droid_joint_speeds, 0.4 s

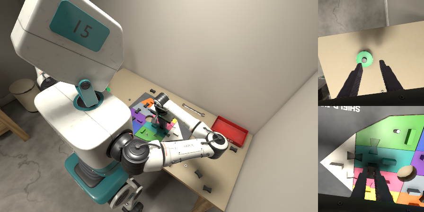R joints 77 40 -86 126 -111 91 -98, 381 -123 50, 17 1 -99, -5 100 0, 18. L joints 102 80 -96 114 95 -95 -52, 380 390 137, 0 -1 -100, 100 6 0, 46. Torso joints 390. Base. Camera -92 -421 882, 52 38 -76, 63 -78 5

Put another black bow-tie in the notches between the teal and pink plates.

[-0.01, -0.01, -0.01, -0.01, -0.02, -0.01, 0.00, 1.00, 0.00, 0.00, 0.00, 0.00, 0.00, 0.00, 0.00, 0.64, 0.000, 0.000, 0.000, 0.000]
